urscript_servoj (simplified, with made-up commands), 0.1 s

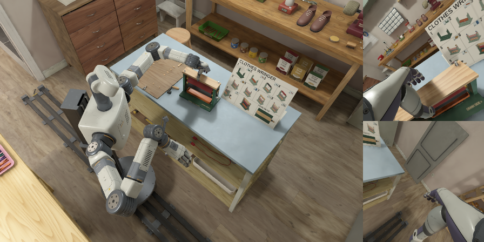R joints 112 52 -76 124 -99 102 -102, 462 -193 1151, 0 0 -100, 99 -17 0, 96, tips 15 -12 123, 21 106 124, 4 106 125, -13 107 122, -28 104 102. L joints 97 71 -81 104 57 -106 84, 525 475 1068, -1 2 -100, -48 -88 -1, 74, tips 15 -2 124, 21 -91 125, 3 -91 125, -12 -91 122, -28 -93 108. Torso joints 658. Base. Camera 567 -786 2293, -8 58 -81, 99 14 0
right: servoj([1.9468, 0.9161, -1.3335, 2.1686, -1.7207, 1.7789, -1.7812])
right: rq_move(0)
right: set_thumb([0.015, -0.012, 0.123])
right: set_index([0.021, 0.106, 0.124])
right: set_middle([0.004, 0.106, 0.125])
right: set_ring([-0.013, 0.107, 0.122])
right: set_little([-0.028, 0.104, 0.102])
left: servoj([1.6944, 1.2474, -1.4089, 1.8185, 0.9956, -1.8447, 1.4705])
left: rq_move(58)
left: set_thumb([0.015, -0.002, 0.124])
left: set_index([0.021, -0.091, 0.125])
left: set_middle([0.003, -0.091, 0.125])
left: set_ring([-0.012, -0.091, 0.122])
left: set_little([-0.028, -0.093, 0.108])
set_torso([0.658])
set_base([0.000, 0.000, 0.0000])

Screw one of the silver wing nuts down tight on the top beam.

left: servoj([1.7470, 1.2184, -1.3707, 1.7792, 1.0106, -1.9113, 1.4177])
left: set_middle([0.004, -0.091, 0.125])
left: set_ring([-0.012, -0.091, 0.121])
set_base([0.000, 0.000, -0.0001])
